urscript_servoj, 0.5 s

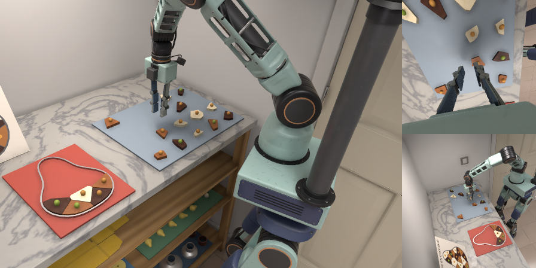R joints -22 44 -51 107 45 51 52, 485 -130 99, 0 1 -100, -97 23 0, 29. Torso joints 424. Base. Camera -31 780 719, 29 -77 -56, -90 -42 10
servoj([-0.3803, 0.7707, -0.8854, 1.8712, 0.7797, 0.8944, 0.9019])
rq_move(202)
set_torso([0.424])
set_base([0.000, 0.000, 0.0000])

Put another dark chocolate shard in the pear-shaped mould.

servoj([-0.0378, 0.9134, -0.8528, 1.6337, 0.8037, 0.9812, 0.7358])
